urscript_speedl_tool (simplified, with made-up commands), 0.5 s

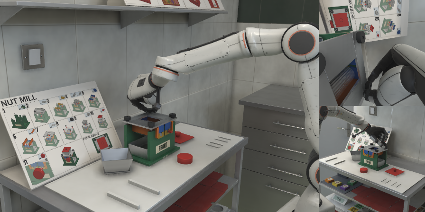R -37 363 1253, 25 71 66, -93 -1 37, 7, tips 19 45 176, 22 84 178, 9 61 102, -14 57 90, -30 56 81. Base. Camera 530, 0 27 96, 100 -2 0

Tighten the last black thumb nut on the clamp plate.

speedl(in_tool([0.000, 0.002, -0.001, 0.19, 0.01, 0.18]), a=5)
rq_move(255)
set_thumb([0.001, 0.003, -0.001])
set_index([0.000, 0.002, 0.001])
set_middle([0.000, 0.001, -0.011])
set_ring([0.000, 0.002, -0.012])
set_little([0.000, 0.003, -0.009])
set_base([0.000, 0.000, 0.000])
